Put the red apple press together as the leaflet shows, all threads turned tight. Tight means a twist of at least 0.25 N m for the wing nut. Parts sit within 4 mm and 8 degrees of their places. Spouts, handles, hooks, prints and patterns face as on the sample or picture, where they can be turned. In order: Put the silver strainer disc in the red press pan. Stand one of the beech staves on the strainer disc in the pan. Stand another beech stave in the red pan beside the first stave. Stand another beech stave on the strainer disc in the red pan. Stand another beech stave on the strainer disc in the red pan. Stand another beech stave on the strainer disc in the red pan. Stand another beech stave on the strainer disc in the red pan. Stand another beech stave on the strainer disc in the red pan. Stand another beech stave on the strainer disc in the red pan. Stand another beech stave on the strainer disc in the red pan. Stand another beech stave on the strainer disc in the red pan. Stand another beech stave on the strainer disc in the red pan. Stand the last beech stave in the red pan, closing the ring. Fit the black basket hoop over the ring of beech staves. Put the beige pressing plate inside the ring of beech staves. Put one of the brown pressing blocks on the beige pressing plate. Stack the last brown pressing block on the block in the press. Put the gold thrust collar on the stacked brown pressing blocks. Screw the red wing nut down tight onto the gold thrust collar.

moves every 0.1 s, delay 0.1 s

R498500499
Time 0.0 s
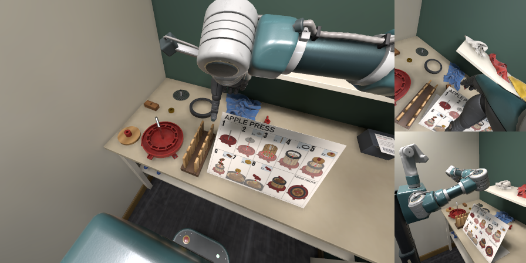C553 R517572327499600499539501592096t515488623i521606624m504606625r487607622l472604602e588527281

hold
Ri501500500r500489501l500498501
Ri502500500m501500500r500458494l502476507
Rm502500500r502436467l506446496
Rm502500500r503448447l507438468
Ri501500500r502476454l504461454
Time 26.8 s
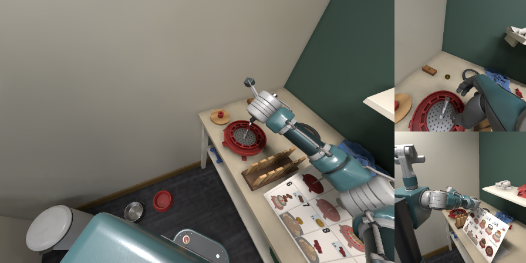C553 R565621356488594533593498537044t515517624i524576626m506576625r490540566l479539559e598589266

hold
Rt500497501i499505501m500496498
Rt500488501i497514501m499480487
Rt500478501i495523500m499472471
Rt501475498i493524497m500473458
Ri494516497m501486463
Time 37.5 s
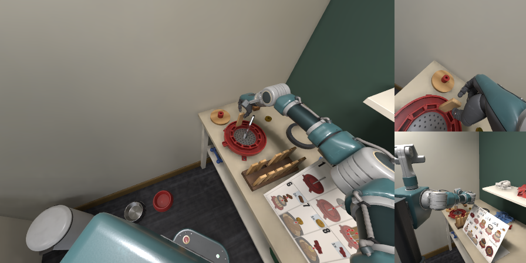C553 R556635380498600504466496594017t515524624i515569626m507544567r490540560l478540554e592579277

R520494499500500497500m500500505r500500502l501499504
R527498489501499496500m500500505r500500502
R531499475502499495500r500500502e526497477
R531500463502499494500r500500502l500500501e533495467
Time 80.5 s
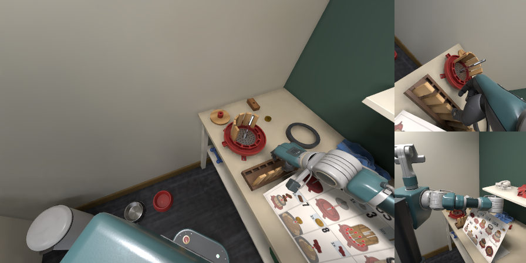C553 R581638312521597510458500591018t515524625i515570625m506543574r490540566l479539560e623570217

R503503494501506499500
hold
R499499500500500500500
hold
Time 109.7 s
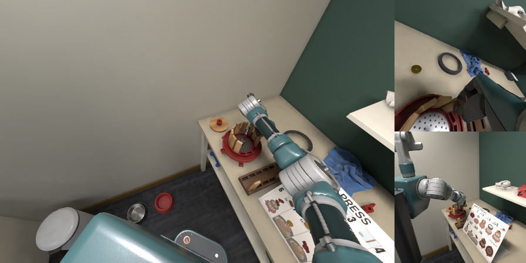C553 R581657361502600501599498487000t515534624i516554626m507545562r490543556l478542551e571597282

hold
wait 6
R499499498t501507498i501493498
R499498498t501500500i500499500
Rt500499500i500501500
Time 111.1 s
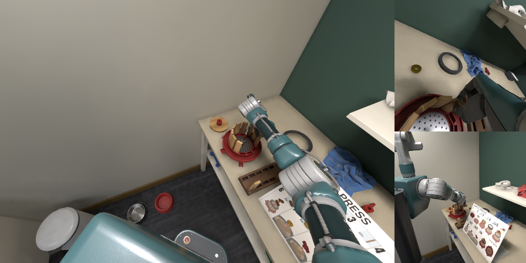C553 R581657361502600501599498487004t515531624i516556626m507545562r490543556l478542551e571597282

R500480498500499500500t500491500i499514499r500498506l500499503
R501481496499496501500t500493500m500499508r500499505l501498506
R502487493498492501500t500498500m500500505r500499503
R504492490497488502500m500500503r500500502l500500503
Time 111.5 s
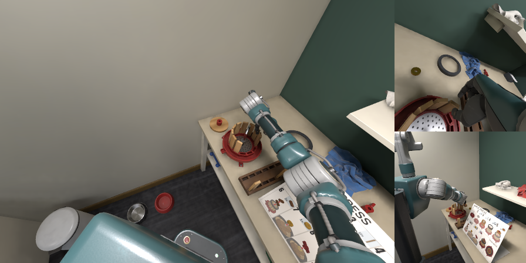C553 R581650360501600501600499490019t515523624i515569625m507544568r490541561l479540556e576596280

R505494488496484503500m500500502r500500502l500500502
R506494486495481503500m500500502r500500502l500500502
R506494485495481503500r500500502l501499502e526497483
R506494485495481502500m500500502r500500502e525496483
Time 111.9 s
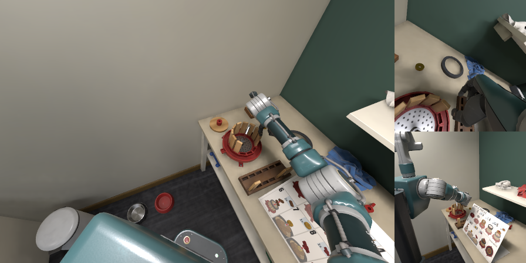C553 R584648355498600495599503514019t515523624i515570625m507544571r490541564l478540559e586597272

R505494486495480502500m500500502e523495484
R505495486494480502500
R506496486494481501500m500500502r500499501
R506497485494481501500
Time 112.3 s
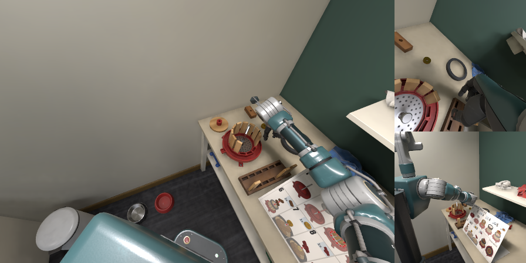C553 R586646350498599488593507537019t515523624i515570625m507544573r490541565l479539559e593595267

R505497485494481501500
R506498485494481500500
R506499485495481499500
R505500485495481499500
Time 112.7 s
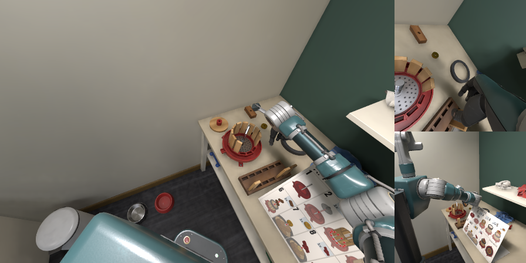C553 R589645343503598478577512563019t515523624i515570625m507544574r490540566l479539559e601593258

R505499485494481499500
R505500485494482499500
R505500485495482498500e514491485
R504501484495481498500
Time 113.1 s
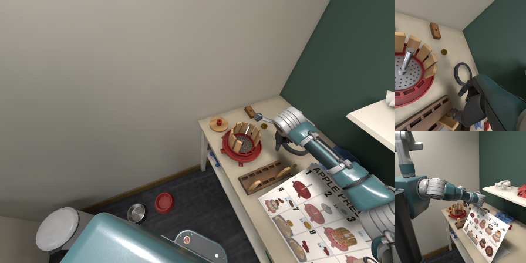C553 R592645337510596473560516578019t515523624i515570625m507544574r490540566l479539559e605591254

R505502485495481497500
R504503485495482497500
R504505486495482497500
R503506486496481496500
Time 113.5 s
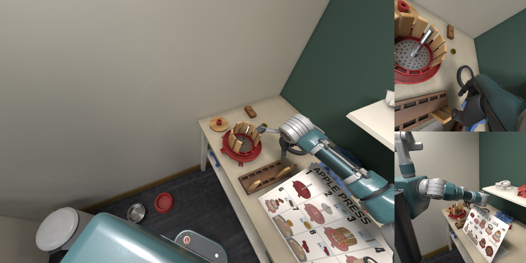C553 R595646331521593471538520590019t515523624i515570625m507544574r490540566l479539559e610588247

R504508486496481496500
R503509486497482496500
R503510487497482496500
R503511486497482495500
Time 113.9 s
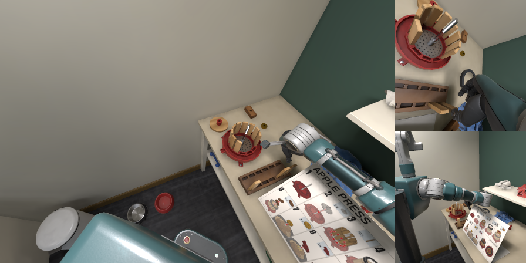C553 R597649326534590473514523596019t515523624i515570625m507544574r490540566l479539559e613587241

R504510486497482495500
R503510487498482495500
R503509487498483495500
R502507489499487496500e505494489
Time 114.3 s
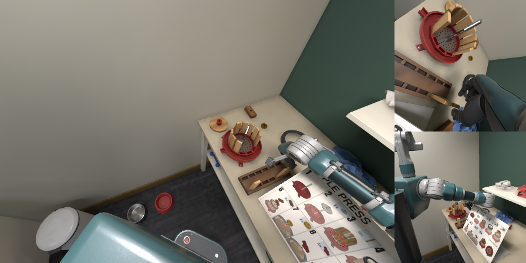C553 R599654320547586481488527596019t515523624i515570625m507544574r490540566l479539559e616585234

R501505492500491497500
R500502496500495498500
hold
hold
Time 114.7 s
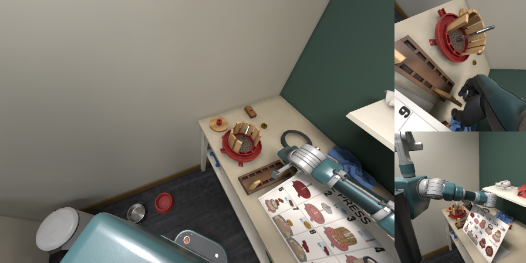C553 R600656318553584487478528593019t515523624i515570625m507544574r490540566l479539559e617584232

hold
hold
R499506500t500505500i500497500
R498513500
R498516499i500497500
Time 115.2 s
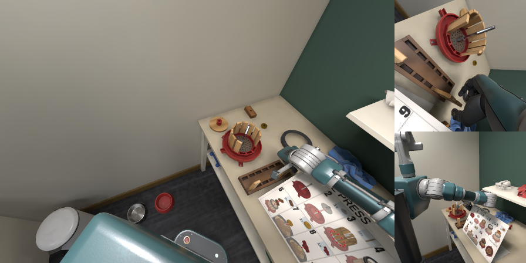C553 R600657318552584487478529593016t515525624i515569625m507544574r490540566l479539559e616585232

R499515499t500504500i500496500
R499511499t500504500
R499508499i500496500
Rt500504500i500496500
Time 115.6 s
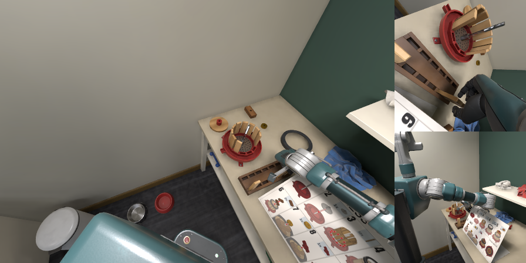C553 R600663318552584486478529593010t516530624i515566625m507544574r490540566l479539559e616587232

R498501500t499504500i500496500
Ri500496500
Rt499504500i500496500
Rt500504500i500496500
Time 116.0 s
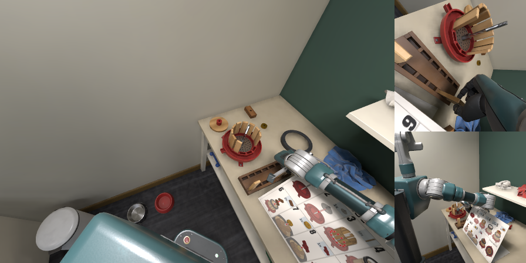C553 R600664318552584487478529593003t515535624i515561625m507544575r490540566l479539559e615588232

R499498499t500504500i500496500
R499490499t501504499i501496499m500500499
R498482500t501509496i502491496m500500497r500500497l500500498
R494480503501501501500t501513494i502486494
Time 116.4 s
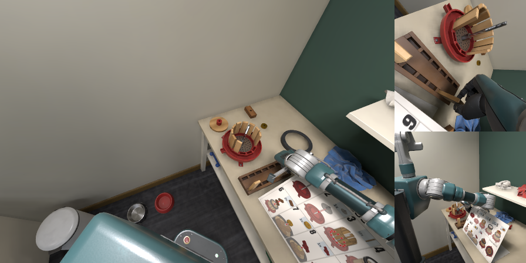C553 R600663318552584487478529593001t515536625i516560626m507544574r490540566l479539559e616587232

R489483506502503501500t501513495i502487495m500500497r500500497l501500497
R478483513504506501500m500500497r500500497l501501497
R468481519505509501500m500500497r500500497
R459482524507511502500m500500497r500500497l500500498e486510531
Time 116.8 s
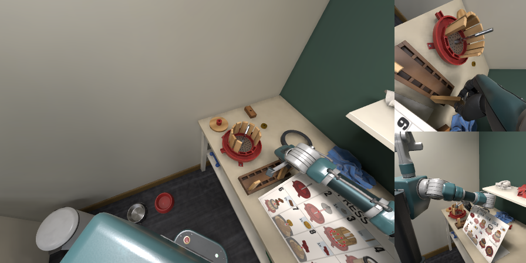C553 R594654322550586487483524596000t515538623i516558625m507544570r490540562l479539556e614588237

R456485527508512502500m500500497r500500497l500500498e481512535
R454492528508512501500e476516538
R454497528508512500500m500500497r500501497l500501498
R454499527508512500500
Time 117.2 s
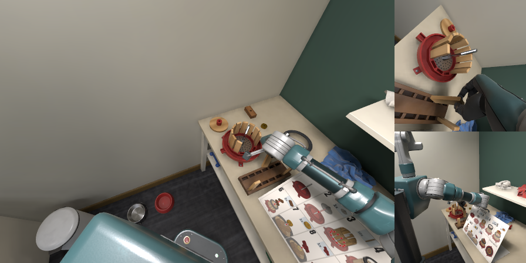C553 R577650333546588488499514599000t515538623i516558625m507544567r490540559l479540554e605594252

R457499525507511500500m500500497l500501498
R465500520506508499500
R476500514504506499500m500501498r500501499l500501499
R487499507
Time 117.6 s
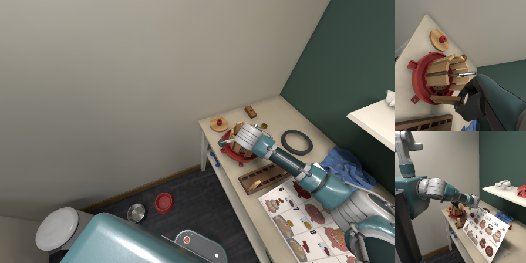C553 R563649342545589489512506599000t515538623i516558625m507544564r490541557l478541552e595599261

R495499502501501500500
Rr499502499
hold
hold
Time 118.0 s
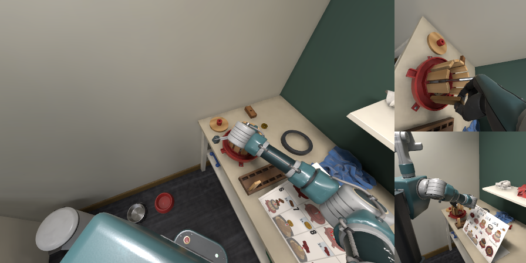C553 R560649344545589490515504599000t515538623i516558625m507545563r490542556l478541551e592600264

R499500501501501499500
R499501503502502498500
R499502504502502498500
R499503503502501499500
